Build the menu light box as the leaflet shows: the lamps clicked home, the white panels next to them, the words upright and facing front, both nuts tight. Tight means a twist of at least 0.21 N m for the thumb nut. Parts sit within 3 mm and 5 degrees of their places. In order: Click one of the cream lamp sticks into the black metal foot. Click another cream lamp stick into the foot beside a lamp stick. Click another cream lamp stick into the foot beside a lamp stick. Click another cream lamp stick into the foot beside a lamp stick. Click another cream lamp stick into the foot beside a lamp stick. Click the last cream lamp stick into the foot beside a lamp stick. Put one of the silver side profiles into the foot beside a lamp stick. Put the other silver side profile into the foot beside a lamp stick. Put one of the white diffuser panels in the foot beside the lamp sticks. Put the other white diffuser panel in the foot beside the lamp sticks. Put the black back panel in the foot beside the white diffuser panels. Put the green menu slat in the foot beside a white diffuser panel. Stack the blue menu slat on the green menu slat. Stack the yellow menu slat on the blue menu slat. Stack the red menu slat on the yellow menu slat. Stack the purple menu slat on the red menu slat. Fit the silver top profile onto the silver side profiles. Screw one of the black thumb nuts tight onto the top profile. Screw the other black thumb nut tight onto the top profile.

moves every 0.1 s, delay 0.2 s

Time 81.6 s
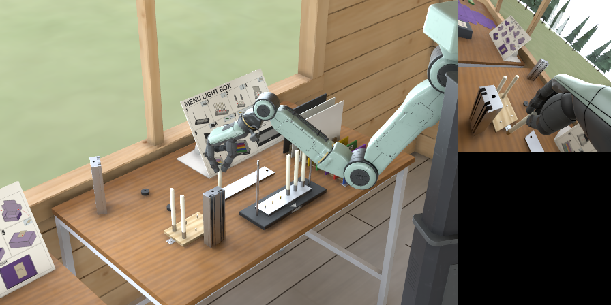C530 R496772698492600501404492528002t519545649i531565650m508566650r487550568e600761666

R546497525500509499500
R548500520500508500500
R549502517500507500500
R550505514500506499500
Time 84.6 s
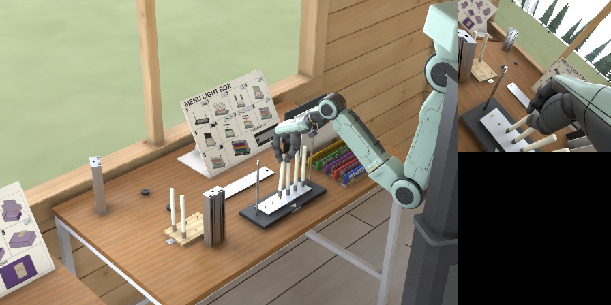C530 R543780716491600503415491552002t519545649i531565650m508566649r487552567e633771657

R500497500
R500497500
hold
hold
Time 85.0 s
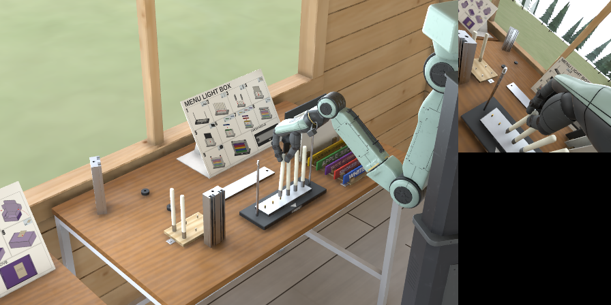C530 R543779716492600503415492552002t519545649i531565650m508566649r487552567e632771658

R500500500
hold
hold
R501501500
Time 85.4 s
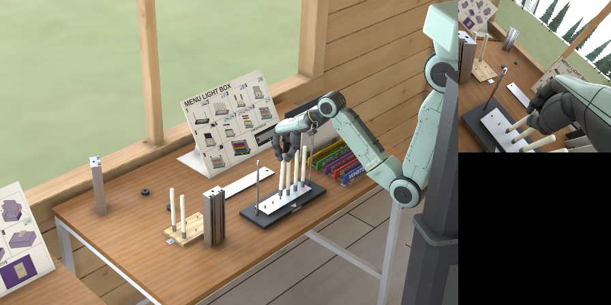C530 R543779716492600503415491552002t519545649i531565650m508566649r487552567e632771658

R501502500
R500503500
R500503500
R500504500
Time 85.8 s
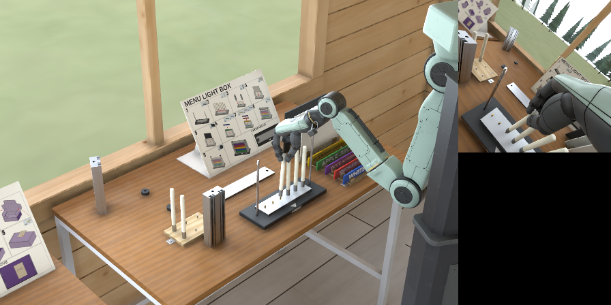C530 R543779716492600503415491552002t519545649i531565650m508566649r487552567e632771657

R500504500
R500504499
hold
hold
